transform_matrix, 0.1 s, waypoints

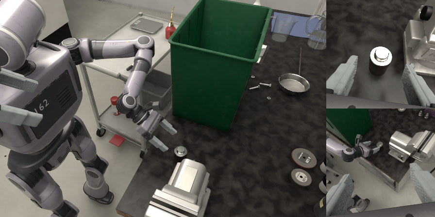R 350 -187 512, 49 53 -69, 72 -69 -2, 94. L 539 112 110, 80 -1 -60, -2 -100 -1, 75. Camera 739 -416 870, -27 64 -72, 92 39 0
right matrix: 0.492 0.722 0.486 0.350 0.489 -0.691 0.532 -0.187 0.720 -0.024 -0.694 0.512; gripper: 0.094
left matrix: 0.597 -0.020 0.802 0.539 -0.017 -1.000 -0.012 0.112 0.802 -0.007 -0.597 0.110; gripper: 0.075

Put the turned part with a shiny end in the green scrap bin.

right matrix: 0.492 0.722 0.486 0.351 0.489 -0.691 0.532 -0.188 0.720 -0.024 -0.694 0.512
left matrix: 0.597 -0.020 0.802 0.581 -0.017 -1.000 -0.012 0.109 0.802 -0.006 -0.597 0.061
